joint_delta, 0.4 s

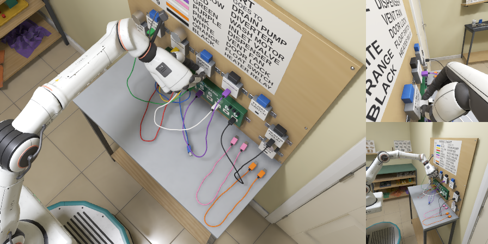R joints -9 34 67 154 -80 -10, 841 -52 289, 66 -9 -74, -28 -95 -14, 1, tips 16 51 176, 22 82 179, 9 64 89, -15 61 79, -32 60 72. Torso joints 493. Base. Camera 362 -459 1368, 27 27 -92, 69 -72 -1

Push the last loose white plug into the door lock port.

R500492509499502501499t500499500i500501500m500500500r500500500l500500501 B500500500
